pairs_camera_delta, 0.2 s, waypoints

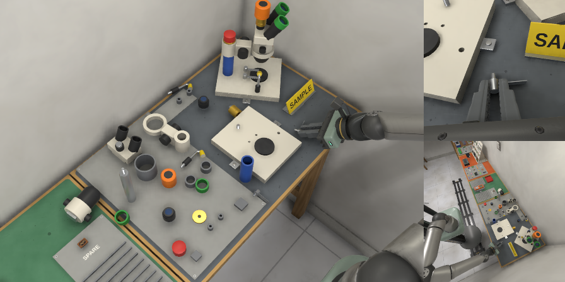R 272 -29 1360, -71 5 70, 44 -74 51, 11. Base. Camera 1118, 1 -56 -83

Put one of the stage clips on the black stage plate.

position x=-1 y=-4 z=-5 rotation rx=-0.2 ry=+0.1 rz=-0.1 grip=-11 | base forward=+0 left=+0 turn_left=+0.0
